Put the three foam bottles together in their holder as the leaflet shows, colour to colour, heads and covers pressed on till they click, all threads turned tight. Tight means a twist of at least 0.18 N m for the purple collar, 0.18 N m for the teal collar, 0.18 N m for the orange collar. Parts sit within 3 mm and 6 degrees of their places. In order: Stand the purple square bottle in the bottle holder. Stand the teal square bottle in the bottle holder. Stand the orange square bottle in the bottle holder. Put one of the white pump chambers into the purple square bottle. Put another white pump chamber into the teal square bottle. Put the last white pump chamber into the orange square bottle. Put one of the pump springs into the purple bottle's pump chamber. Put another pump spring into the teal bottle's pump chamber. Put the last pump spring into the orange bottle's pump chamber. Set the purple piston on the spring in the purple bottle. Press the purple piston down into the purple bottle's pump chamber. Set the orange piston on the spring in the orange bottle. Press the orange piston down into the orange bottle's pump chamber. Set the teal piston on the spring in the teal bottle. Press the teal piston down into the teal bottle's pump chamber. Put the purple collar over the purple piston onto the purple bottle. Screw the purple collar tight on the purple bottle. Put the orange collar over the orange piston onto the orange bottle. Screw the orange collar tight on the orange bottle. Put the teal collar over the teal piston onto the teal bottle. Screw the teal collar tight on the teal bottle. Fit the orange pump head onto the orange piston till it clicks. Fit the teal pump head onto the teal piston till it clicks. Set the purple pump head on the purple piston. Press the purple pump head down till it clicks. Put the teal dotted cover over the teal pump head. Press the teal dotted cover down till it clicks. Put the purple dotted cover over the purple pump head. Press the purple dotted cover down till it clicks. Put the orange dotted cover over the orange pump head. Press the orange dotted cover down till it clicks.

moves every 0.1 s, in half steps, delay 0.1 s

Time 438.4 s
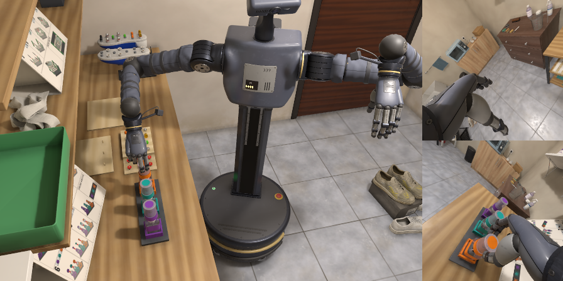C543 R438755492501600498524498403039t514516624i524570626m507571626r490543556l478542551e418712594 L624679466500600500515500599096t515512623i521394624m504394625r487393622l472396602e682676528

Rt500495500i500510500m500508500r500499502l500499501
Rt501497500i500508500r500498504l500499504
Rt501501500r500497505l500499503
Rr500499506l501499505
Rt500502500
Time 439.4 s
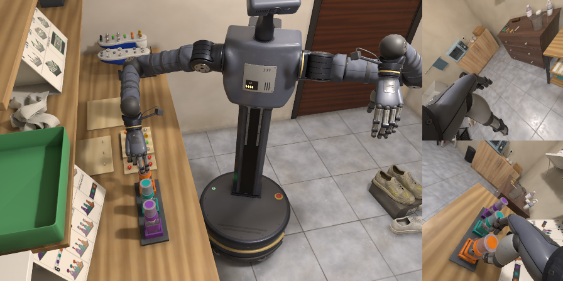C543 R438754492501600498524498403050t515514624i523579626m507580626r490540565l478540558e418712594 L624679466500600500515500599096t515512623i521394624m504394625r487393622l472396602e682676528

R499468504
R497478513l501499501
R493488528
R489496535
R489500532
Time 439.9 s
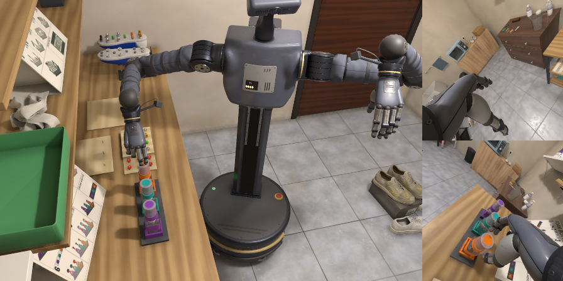C543 R437747496501600497524497403050t515514624i523578625m507580626r490540566l479539560e420714596 L624679466500600500515500599096t515512623i521394624m504394625r487393622l472396602e682676528

R494506523
R498516512
R499522502
R499522502
R499520504
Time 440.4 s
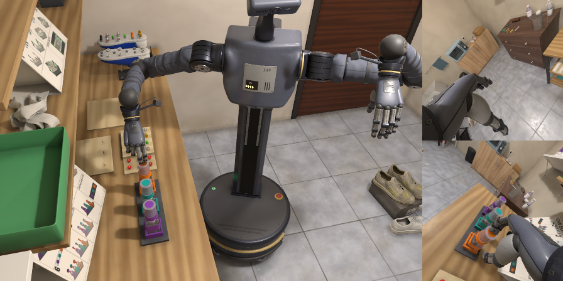C543 R435751500501600497524497403049t515514624i523578625m507579625r490540566l479539560e423719601 L624679466500600500515500599096t515512623i521394624m504394625r487393622l472396602e682676528

R498526506
R498534506i501500501m500500501
R496540505
R496544507
Rm499500501
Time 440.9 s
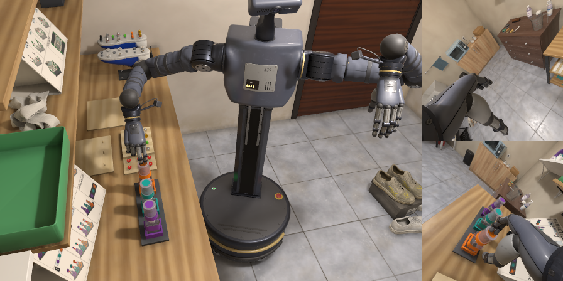C543 R436751500500600493524493403049t515514624i523578625m507579624r490540566l479539560e425721603 L625679467500600500515500599096t515512623i521394624m504394625r487393622l472396602e682676528

R496544507
Ri501500502m499500502
R496540505
R496532505
R497524503
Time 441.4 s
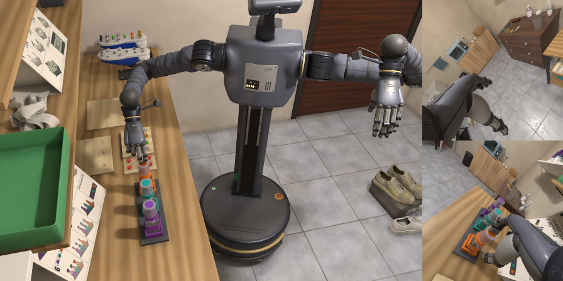C543 R436751500501600492523492403050t515514624i523579626m506580625r490540566l479539560e426722604 L625679467500600500515500599096t515512623i521394624m504394625r487393622l472396602e682677528

R498510499i502500501m499499501
R500496497
R500484497
R501480498i500500499m500499500
R502486501i499500499m501500499
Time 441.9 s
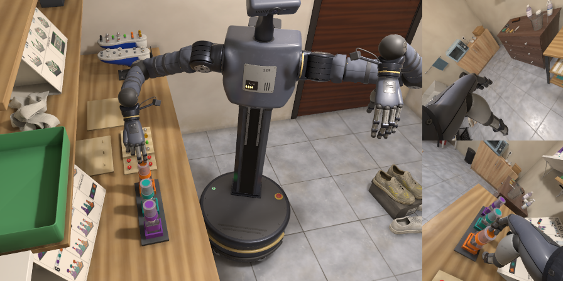C543 R435749500501600497524497403050t515514624i525579627m505579626r490540566l479539560e424720601 L624679466500600500515500599096t515512623i521394624m504394625r487393622l472396602e682677528

hold
hold
R498500499
R498496499t500497500i500503500m500504500
R501486498
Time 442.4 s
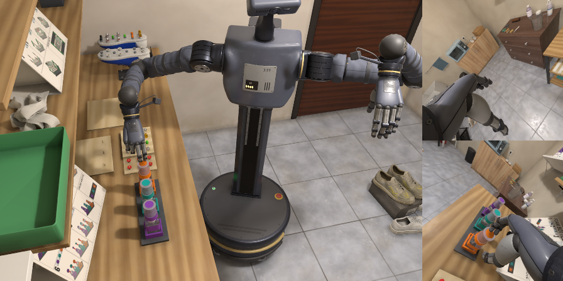C543 R435748500501600498524498403050t515514624i524579626m506579625r490540566l479539560e423719601 L624678466500600500515500599096t515512623i521394624m504394625r487393622l472396602e682676528

R504482493m500503500
R505492481
R506502471e481472479
R506504471e481468476
R506508477
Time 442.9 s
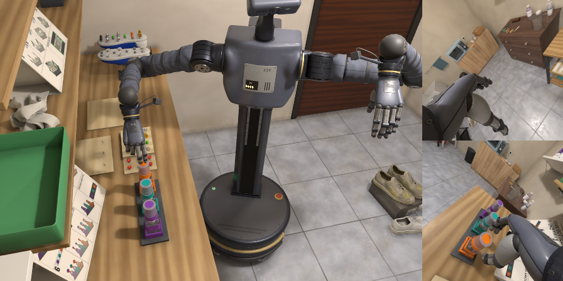C543 R437746495500600498524498403055t515512624i524582626m506583625r490540566l479539560e420715597 L624679466500600500515500599096t515512623i521394624m504394625r487393622l472396602e682676528

R505516488
R501518496
R500510500
hold
hold
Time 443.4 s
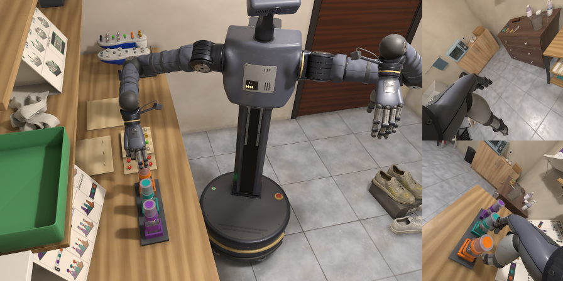C543 R437749493501600498524498403056t515512624i524582626m506583625r490540566l479539560e418712595 L624678466500600500515500599096t515512623i521394624m504394625r487393622l472396602e682677528

R503512497
R503524497
R500528497
R498526499
R500516500
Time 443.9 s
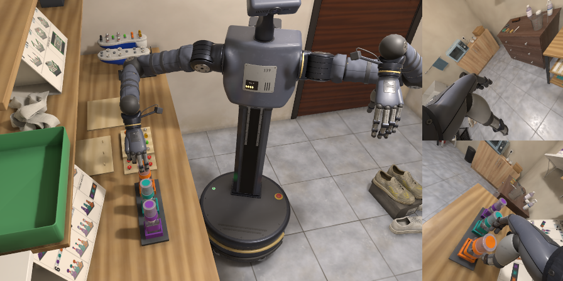C543 R437753492501600498524498403056t515512624i524582626m506583625r490540566l479539560e418712595 L624678466500600500515500599096t515512623i521394624m504394625r487393622l472396602e682677528

hold
hold
hold
Rt500506500i500495500m500495500
hold
Ri500495500m500495500
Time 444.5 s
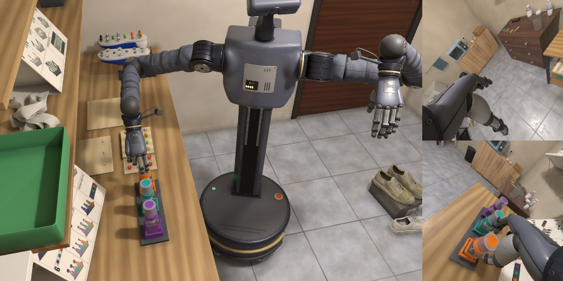C543 R437755492501600498524498403051t515514624i524579626m506580625r490540566l479539560e419713595 L624679466500600500515500599096t515512623i521394624m504394625r487393622l472396602e682677528

Rt500504500i500494500m500495500
Rt500504500i500494500m500495500
Ri500494500m500495500
Rt500499500i500493500m500495500
Rt500503499i499497499m500499499
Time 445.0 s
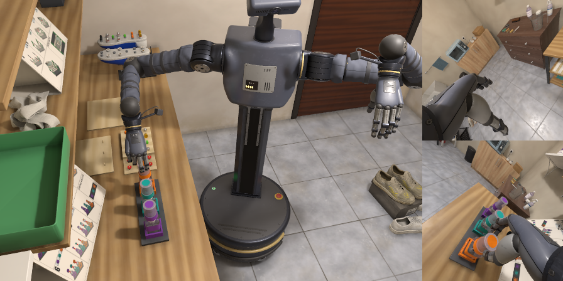C543 R437755492501600498524498403039t515518624i524572626m506573625r490540566l479539560e419713595 L624679466500600500515500599096t515512623i521394624m504394625r487393622l472396602e682677528

Rt501511499i499496499m500497499r500500498l500500498
Rt501519496i499495498m500496498r500500497l500500497
Rt501519496i499492498m500493498l501500497
Rt501518496i499490498m500491498r500500497l501501497
R500498500i499489498r500500497
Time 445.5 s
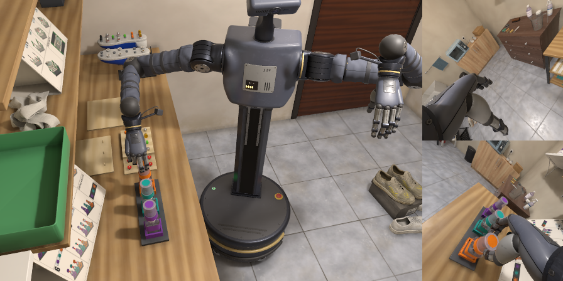C543 R437755492501600498524498403036t515521624i524572625m507573625r490540563l479539557e419713595 L624679466500600500515500599096t515512623i521394624m504394625r487393622l472396602e682677528

R500494500l500500498
R500492500r500500497l500500498
R500490500
R500492500r500501497l500501498
hold
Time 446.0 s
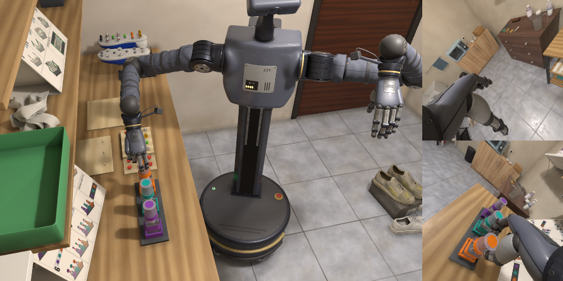C543 R437753492501600498524498403036t515520624i524571626m507573625r490540559l479540553e419713595 L624679466500600500515500599096t515512623i521394624m504394625r487393622l472396602e682677528

hold
R500502500r500501498l500501499
R500506500
R500508500
R500508500r499501499l500501499
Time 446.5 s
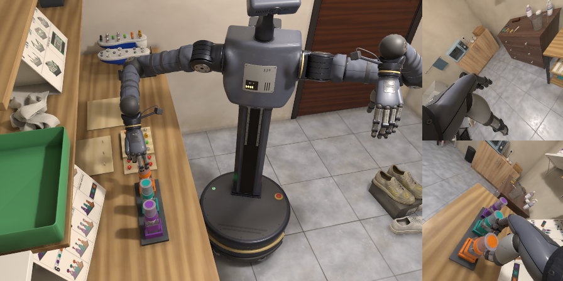C543 R437754492501600498524498403036t515520624i524571626m507573625r490541557l478541552e418713595 L624679466500600500515500599096t515512623i521394624m504394625r487393622l472396602e682677528

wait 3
Rt501509499i499495499m500495499
Rt501500500i500499500m500499500
Rt500499500i500502500m500502500
Rt500498500i500503500m500503500
Rt500497500i500504500m500504500
Rt500493500i500509500m500507500r500499502l500499502
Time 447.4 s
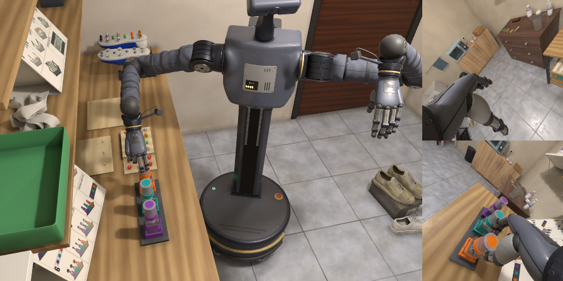C543 R437755492501600498524498403041t515518624i524574626m507575626r489542556l478542551e419713595 L624679466500600500515500599096t515512623i521394624m504394625r487393622l472396602e682677528

Rt500487500i500515500m500513500r500498506l500499503
Rt500490500r500500505l501498505
Rr500500503l501497504
Rr500500502l501498503
R500492500i499500500r500500502l501499504
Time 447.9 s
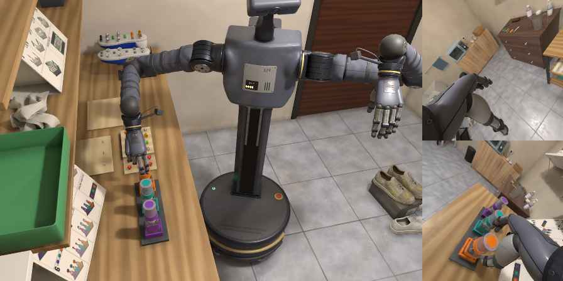C543 R437755492501600498524498403067t515506624i524588626m507588626r490541561l478540556e419713595 L624679466500600500515500599096t515512623i521394624m504394625r487393622l472396602e682677528

R500478500l500501503
R500460500r500500502l500500502
R502444501r500500502
R500434500
R500430500r500500502
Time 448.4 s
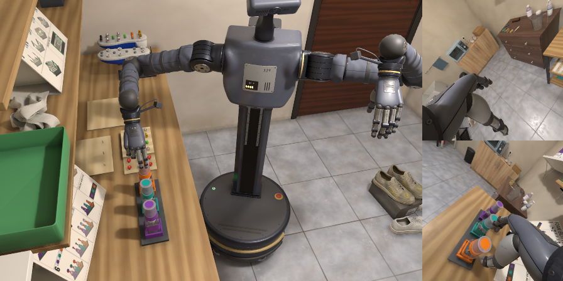C543 R437745492501600498524497403068t515505624i524589626m507588626r490541565l478539559e418712594 L624679466500600500515500599096t515512623i521394624m504394625r487393622l472396602e682677528

R500440500
R500458500r500499501
hold
R500506500
R500516500
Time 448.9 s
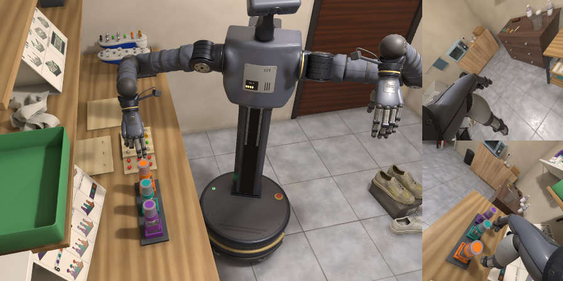C543 R437734492500600498524498403068t515505624i524589626m507588626r490540566l478539559e416708591 L624679466500600500515500599096t515512623i521394624m504394625r487393622l472396602e682677528

hold
hold
hold
hold
hold
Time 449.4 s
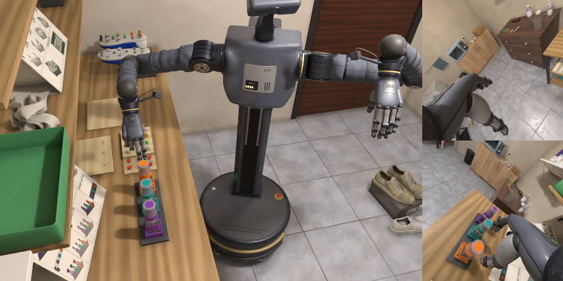C543 R437735492501600498524498403068t515505624i524589626m507588626r490540566l478539559e417709592 L624679466500600500515500599096t515512623i521394624m504394625r487393622l472396602e682677528

hold
hold
hold
hold
hold
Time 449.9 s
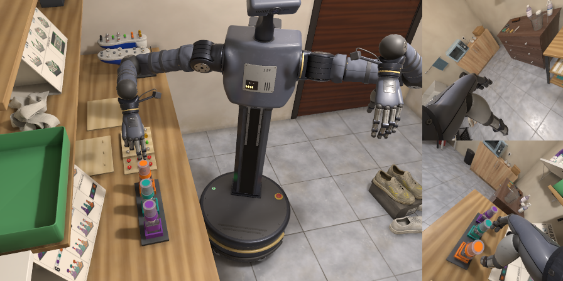C543 R437735492501600498524498403068t515505624i524589626m507588626r490540566l478539559e417709592 L624679466500600500515500599096t515512623i521394624m504394625r487393622l472396602e682677528

done
